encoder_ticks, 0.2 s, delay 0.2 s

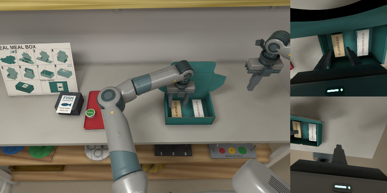R joints 127 40 -113 93 -63 91 -132, 609 -263 227, 0 0 -100, 0 -100 0, 0. L joints 94 22 -85 93 -87 96 -109, 621 62 74, 0 0 -100, 0 -100 0, 65. Torso joints 612. Base. Camera -7 218 972, 61 1 -80, 0 -100 -1
3492,2501,767,3106,1333,3088,547,0,3112,2298,1085,3107,1062,3144,812,65,612,0,0,2048

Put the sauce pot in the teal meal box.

3492,2501,767,3105,1333,3088,546,0,3165,2398,1117,3167,1110,3193,904,65,611,0,0,2048
